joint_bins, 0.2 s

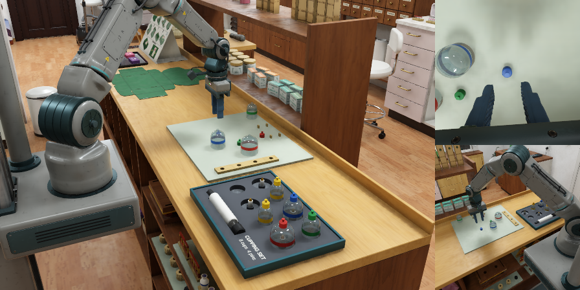R joints -43 44 -15 89 14 49 23, 543 311 98, 0 0 -100, 0 100 0, 34. Torso joints 574. Base. Camera 34 -975 649, 33 84 -44, 93 -38 -2

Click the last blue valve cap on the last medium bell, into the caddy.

129 134 130 128 129 122 127 78 128 128 128 128
